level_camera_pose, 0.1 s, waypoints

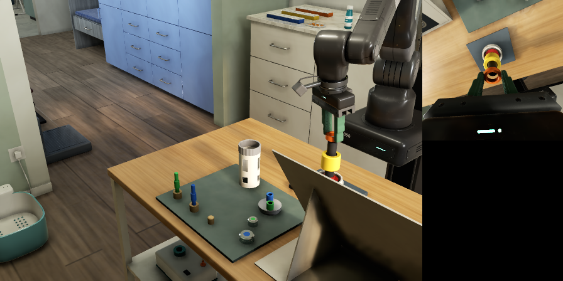R 292 504 1025, 11 99 5, -37 0 93, 37. Base. Camera 680, -1 45 89, 100 3 0
R573626506511599505463500593037 B500500500

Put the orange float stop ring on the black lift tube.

R573629506511599504464500593027
